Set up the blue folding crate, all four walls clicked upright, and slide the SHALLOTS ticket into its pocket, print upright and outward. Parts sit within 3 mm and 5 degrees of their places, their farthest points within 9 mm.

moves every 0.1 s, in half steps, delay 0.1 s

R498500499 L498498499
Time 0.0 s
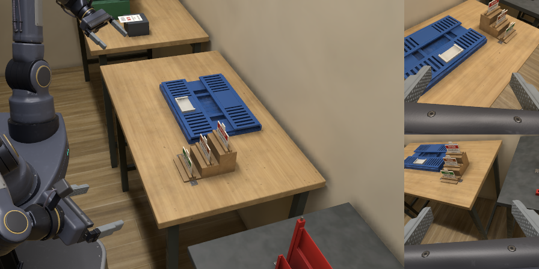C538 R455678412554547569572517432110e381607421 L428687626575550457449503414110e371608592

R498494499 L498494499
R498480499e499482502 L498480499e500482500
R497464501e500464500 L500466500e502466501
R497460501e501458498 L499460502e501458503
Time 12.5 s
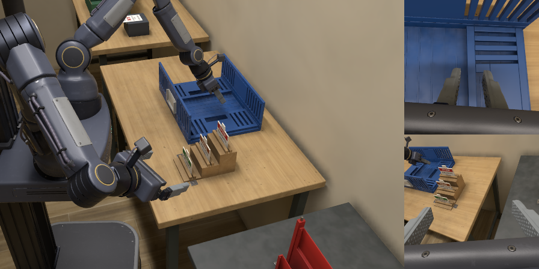C538 R488669432554547570572517433110e415598442 L530739606554584506526489404030e460622605

L493512489
L497502498
L497498501500500500500
hold
L500502500
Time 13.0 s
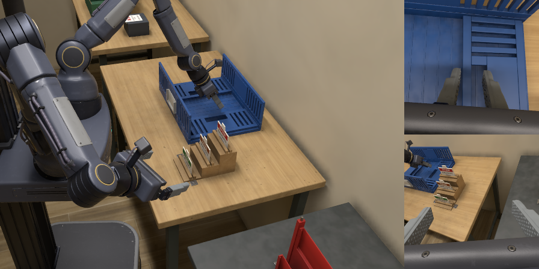C538 R488669432554547570572517433110e415598442 L529741604554584506527489404030e460622605

L502514501
L501528503500498500500
L500542504
L499546502
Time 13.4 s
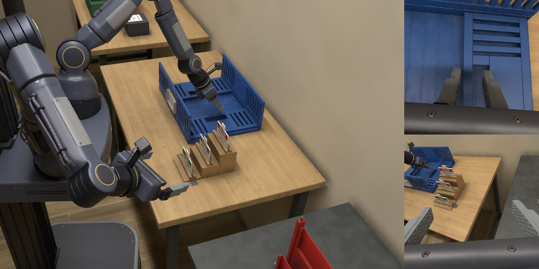C538 R488669432554547570572517433110e415598442 L529748604554584506528489404030e463627608

L498540503
L499526502
L498512499
L497504501
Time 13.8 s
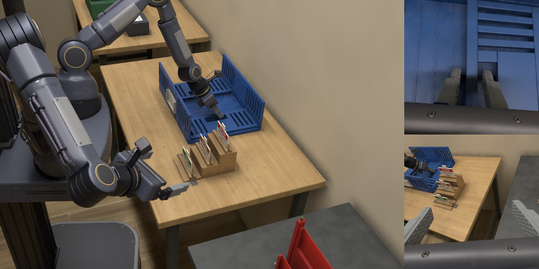C538 R488669432554547570572517433110e415598442 L529753605554584506528489404030e465633611

hold
L499498502498500499485
hold
L497498501500500500500
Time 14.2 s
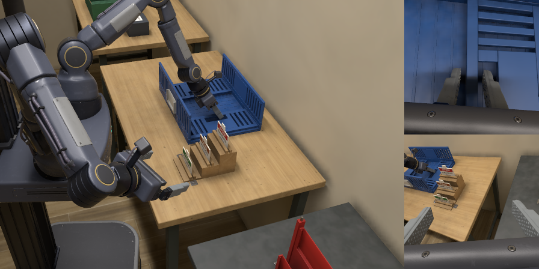C538 R488669432554547570572517433110e415598442 L529753605554584505528488405022e465634612

hold
L497498501500500500496
L498488499
L499474497
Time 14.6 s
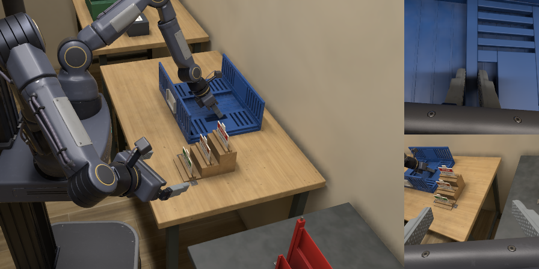C538 R488669432554547570572517433110e415598442 L529753605554584506528489405017e465633611

L501458494
L503448488
L507442478
R499500502 L510436469498502499504
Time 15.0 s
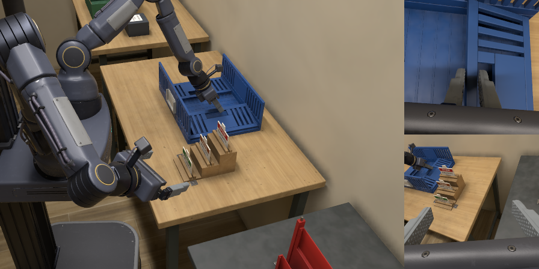C538 R488669433554547570572517433110e415598442 L530743602554584507529489405019e462624603

R500504512499502502500 L515434457
R503510525496502502500 L517436447500502500510
R509518546493504503500 L521446437
R516528564492508505500 L522458431500502500505
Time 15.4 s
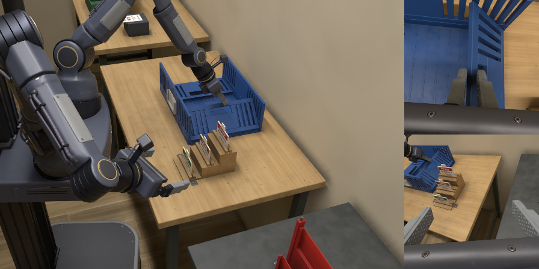C538 R489672438554550567570516431110e413597444 L534729592554584506528489405021e460614583

R518530577491510506500 L523468434
R515530581490510508500 L520476442498500499500
R514532582490510508500 L514486455
R516534583490510508500 L510490466
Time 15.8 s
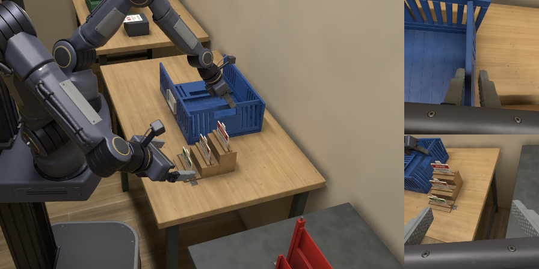C538 R494680458556559558563515424110e407595449 L539724578554584506528489405019e459614564

R516534583490510508500 L504482482
R515532581490510508500 L499472502
R516532583490510508500 L489466529502500501500
R517534582489510507497 L480468554502500501506
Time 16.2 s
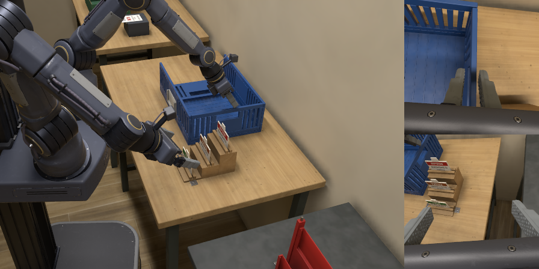C538 R498688476556566549556513418110e407595448 L538718580554584506528490404019e456612560

R517534582489510507500 L474484576504498500500
R516532576490510508500 L469502587504496500509
R512524560494508506500 L474508571
R508514540496504502500 L483506546503498499500
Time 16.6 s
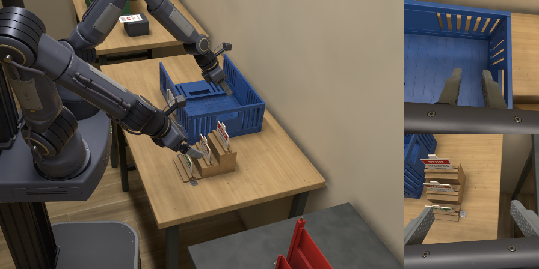C538 R501694490556572542551510415107e417597443 L533718595553584509529491405028e454609573

R505510529496504502500 L484504537
R505510529496504502500 L485504535
R506512532496504502500 L487506536502500501500
R506512535496504502500 L485508538503498502500
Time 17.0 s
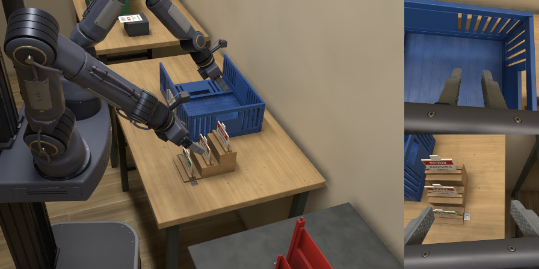C538 R503697497556574538548509413107e424597447 L530719603553584511530493405028e453608580

R506512535496504502500 L485508538
R504512535495504504500 L484510540503498499500
R505514536495504504500 L483510542
R508516543495504504500 L482512548503498499503
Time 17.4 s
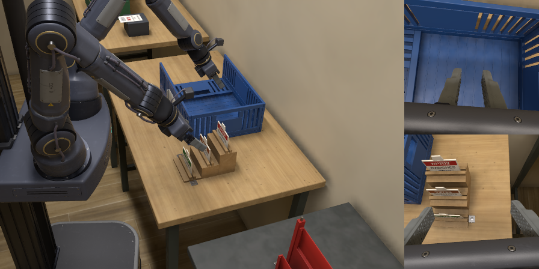C538 R504700505555577534545507411107e430595458 L527721612552584513531495405028e452609588

R512526557492508505500e537498599 L476522565504498500500
R514536572491508506497e539504626 L471532581504498500500
R513546577491508506500e540516629 L468538589504496500500
R511554569492508505500e538526621 L469542587
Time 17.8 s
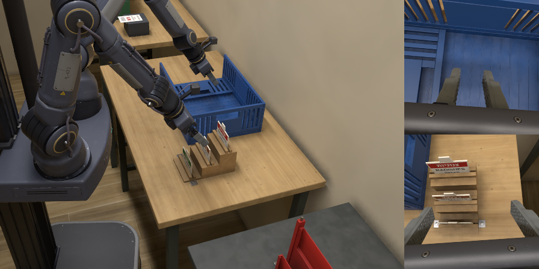C538 R507708519553581526540503408107e438596483 L521728628552584517533498406031e450613605

R510560559492508505500e537534603 L473550573502498501500
R508556548495506504500e534538585 L477554556503498499500
R504540531498504503500e522528559 L487546532
R501522517499502502500e513518532 L491528514
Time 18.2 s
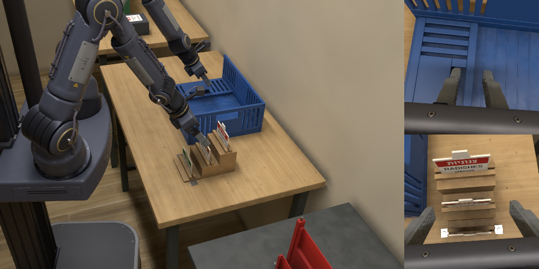C538 R510720530551584519535500406104e444603502 L517739641551584519534500406031e447622623

R500510504 L494514501
hold
hold
R498498499
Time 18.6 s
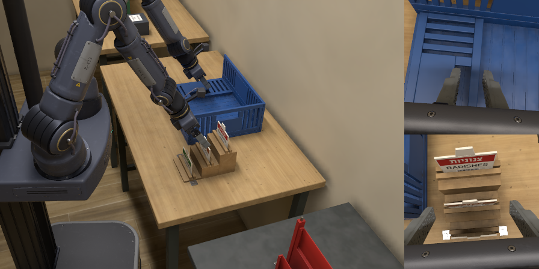C538 R510722531551584519535500406104e444604503 L516741641552584519534500406031e447624625

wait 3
R497496498 L499498497
hold
L498496496
hold
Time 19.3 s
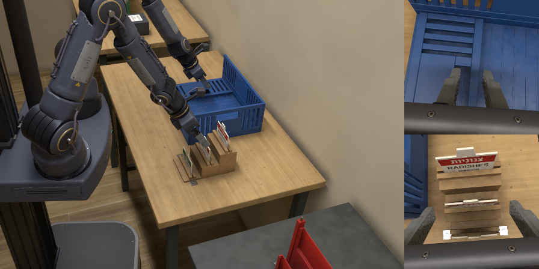C538 R510721531551584519535500406104e444604503 L516742641552584519534500406031e447624624

R499500497 L498498499
R503510499 L499510497
R506524501 L500524493502502501500
R510534504 L501536491
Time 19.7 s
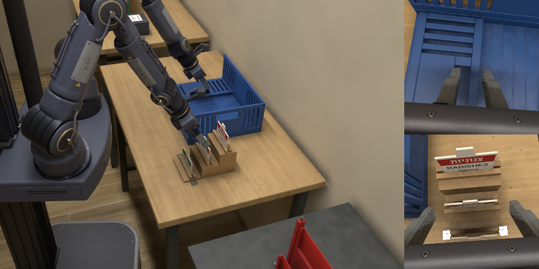C538 R510723531551584519535500406104e447606503 L516743641551584519534500406031e448626626

R510540504500500500497 L502546489500502500500
R505534503 L500540493
R502524501 L498530496
R498512499 L498516499
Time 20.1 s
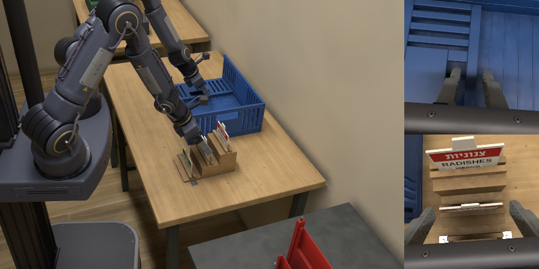C538 R512731532551584519534500406104e455611503 L517752639551584518533500406031e450634630

R497504498500498500497
hold
R498498496500500500486 L498496499500500500484
hold
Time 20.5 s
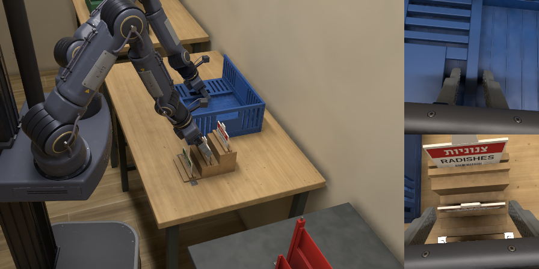C538 R512732532551584519535500406089e456611502 L517754639551584518533500406031e450635631

hold
hold
R498498499500500500497 L498498499500500500497
R498488499 L498490499
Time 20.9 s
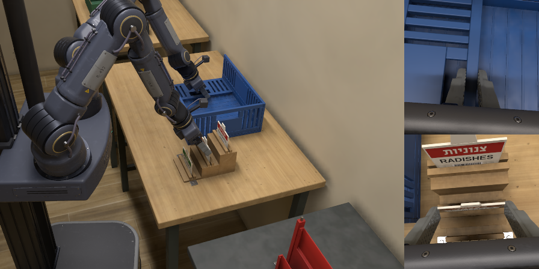C538 R512732532551584519535500406089e456611503 L517754639551584518533500406016e450635631

R498474499 L497478501
R497452498 L495462504502500501508
R497428498501500498500 L495452508
R482426505503502488500 L493440515
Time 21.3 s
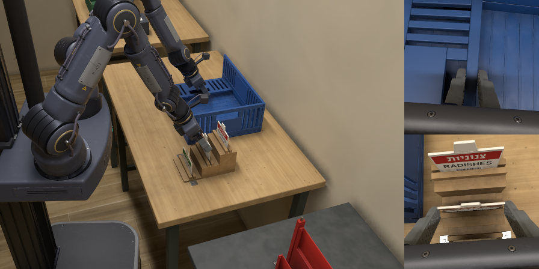C538 R512724532551584519535500406089e445605504 L517749640551584518533500406017e449629627

R465446514506502475500 L490436524
R454468516507502467500e486484477 L487432536501500498505
R451482519506502464500e503500499 L483436546501500498510
R445490534507502462500e507514526 L481444557
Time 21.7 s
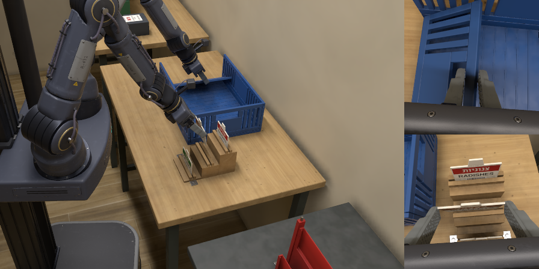C538 R503714536569569522533497406089e440601501 L514733648551584518533500406018e443618622

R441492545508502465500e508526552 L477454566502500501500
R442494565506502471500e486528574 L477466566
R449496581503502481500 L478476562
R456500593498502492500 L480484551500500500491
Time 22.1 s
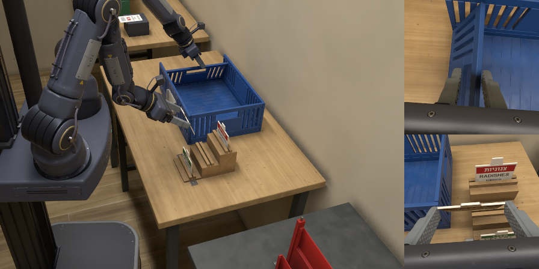C538 R492713547581553523531494405089e436607516 L510726660551584518533500406028e438616622

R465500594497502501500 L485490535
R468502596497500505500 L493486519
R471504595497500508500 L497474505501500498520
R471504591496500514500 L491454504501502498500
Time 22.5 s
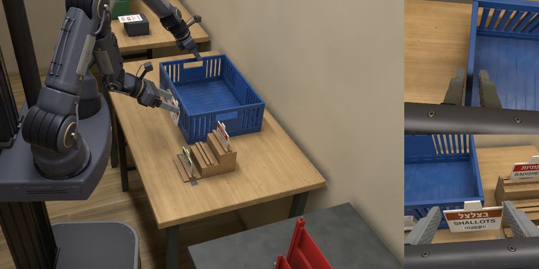C538 R484713569581554521530492405086e430611525 L507723668551584518533500406019e436615623

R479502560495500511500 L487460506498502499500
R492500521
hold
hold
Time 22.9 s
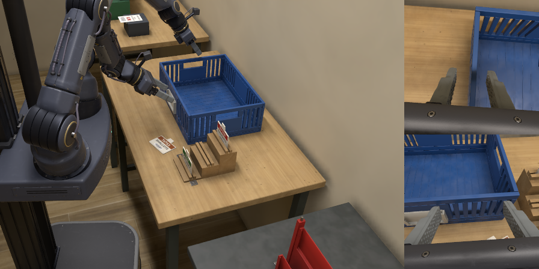C538 R481714580578560519530491405086e430613527 L506717669552584517532499405041e434613621

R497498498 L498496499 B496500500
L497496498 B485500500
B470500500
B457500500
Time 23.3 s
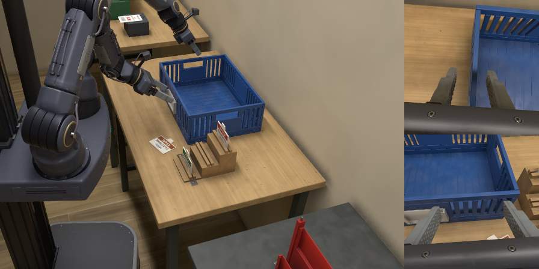C538 R477715579578560519530492405086e423613527 L502717668551584517532499405041e427612621

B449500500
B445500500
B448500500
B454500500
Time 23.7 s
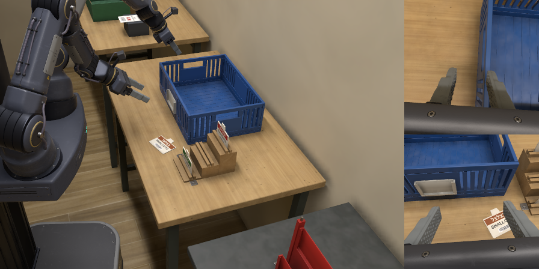C538 R453714578578559520530492405086e400613525 L478717667552584517532499405041e404612619

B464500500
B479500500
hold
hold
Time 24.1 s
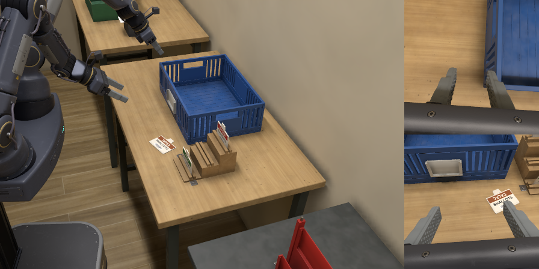C538 R440714577578559520530491405086e389613524 L465717666552584517532499405041e394612618

R517508492500496504503 B500500500
R528514482499492506509
R545524469497484512500
R564536462496478518515
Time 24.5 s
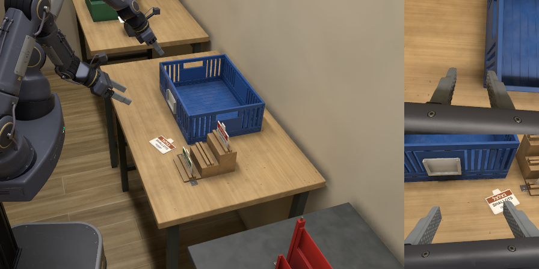C538 R445717575575562522535492407086e396612521 L466717666552584517532499405041e394612618

R578544455496476521500
R576546454496476521504
R568546455496478518500
R561548460497480517500
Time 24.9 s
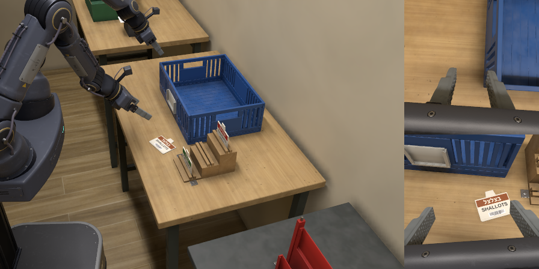C538 R464728565558575532554495416105e414615510 L466717666552584517532499405041e393612618

R549556467497482517500
R537556476497484512500
R528548482499488509500
R518534486499492506500
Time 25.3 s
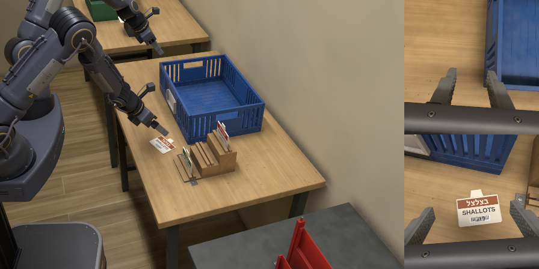C538 R473739559546581536563499422105e428624503 L466717666552584517532499405041e393612619

R508518491
hold
R498498499502500501500
hold
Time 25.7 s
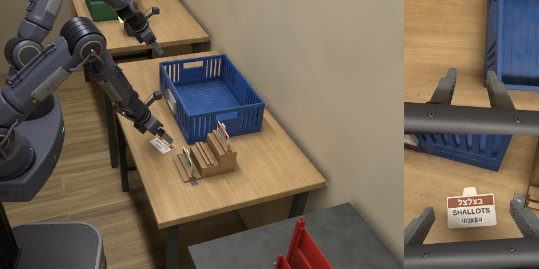C538 R475743558544582537565500424105e430626502 L465717666552584517532499405041e393612619

hold
R498512499
R496528500
R494542499
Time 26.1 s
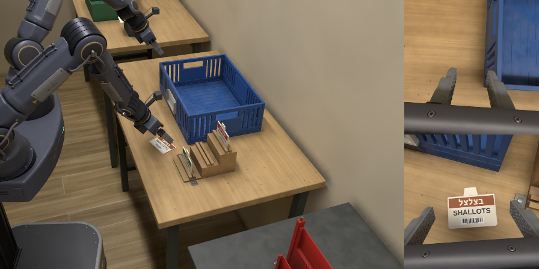C538 R475745558543582537565500424105e432629502 L465717666552584517532499405041e393612618

R494546499499500497500
R497536498
R497526498
hold
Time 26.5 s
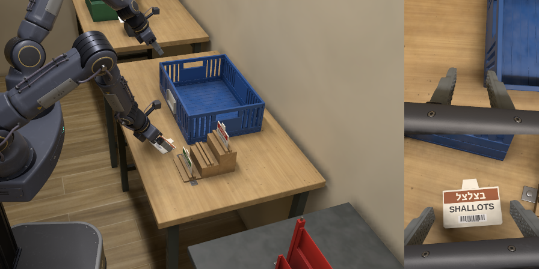C538 R474754558544582537565500424105e438637502 L466717666552584517532499405041e393612618

hold
R498498499
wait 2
R499500497
R499502497
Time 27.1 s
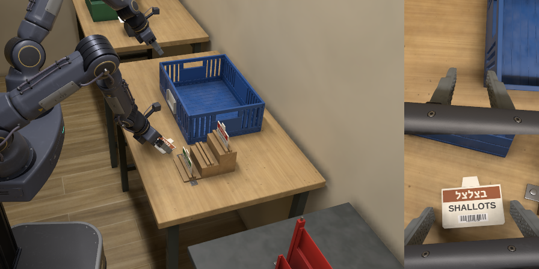C538 R474755559544582537565500424105e438637501 L465717666552584517532499405041e393612618

hold
R498500499
R497502498e499502506
R498504496
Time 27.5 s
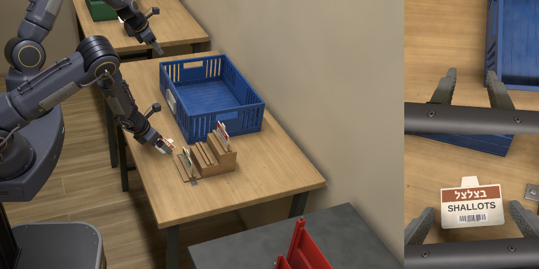C538 R474755558544582537565500424105e438638502 L466717666552584517532499405041e393612618

R499504497
R498498499
hold
hold
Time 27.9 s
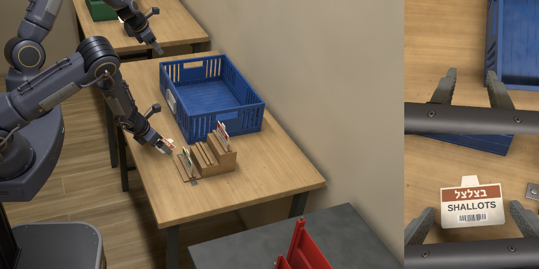C538 R474755558544582537565500424105e438638502 L466717666552584517532499405041e393612619

hold
hold
hold
R498498496502500501500
R498498496502500501482
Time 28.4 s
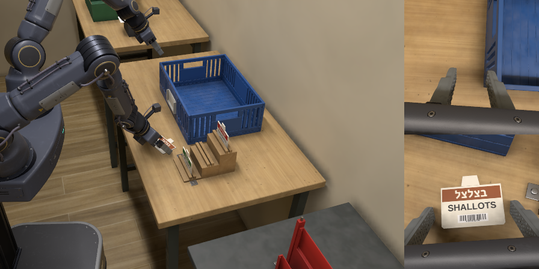C538 R474755558544582537565500424105e438638501 L465717666552584517532499405041e393612618

hold
hold
hold
R499498497
